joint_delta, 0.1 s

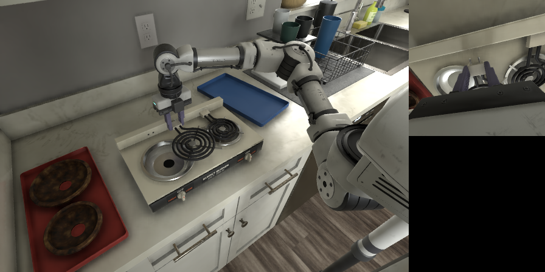R joints 33 106 -83 100 -73 94 -112, 713 160 110, -1 0 -100, -1 -100 0, 33. Torso joints 680. Base. Camera 201 393 585, 59 -41 -69, -57 -82 -1

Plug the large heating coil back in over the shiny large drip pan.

R431497482462492494523467 B500500500
